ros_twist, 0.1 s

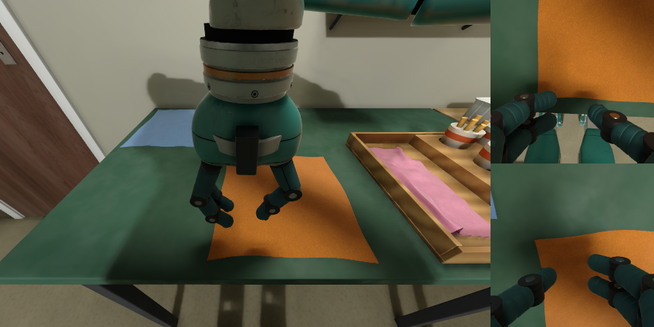R 529 -4 89, 1 -2 -100, -2 -100 2, 28, tips 0 -23 146, 12 22 147, -12 22 147. L 321 1 88, 0 1 -100, -1 -100 -1, 28, tips 0 23 145, 12 -22 146, -12 -22 146. Base. Head 0 40. Camera 193 1 273, 77 0 -64, 0 -100 0

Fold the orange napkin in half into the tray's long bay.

right_twist: {linear: {x: 0.000, y: 0.000, z: 0.000}, angular: {x: 0.00, y: 0.00, z: 0.00}}
right_gripper: {position: 0.028}
right_thumb: {thumb_x: 0.000, thumb_y: 0.000, thumb_z: 0.000}
right_index: {index_x: 0.000, index_y: 0.000, index_z: 0.000}
right_middle: {middle_x: 0.000, middle_y: 0.000, middle_z: 0.000}
left_twist: {linear: {x: 0.000, y: 0.000, z: 0.000}, angular: {x: 0.00, y: 0.00, z: 0.00}}
left_gripper: {position: 0.028}
left_thumb: {thumb_x: 0.000, thumb_y: 0.000, thumb_z: 0.000}
left_index: {index_x: 0.000, index_y: 0.000, index_z: 0.000}
left_middle: {middle_x: 0.000, middle_y: 0.000, middle_z: 0.000}
cmd_vel: {linear: {x: -0.003, y: 0.057}, angular: {z: 0.00}}
head: {pan: 0.00, tilt: 0.00}
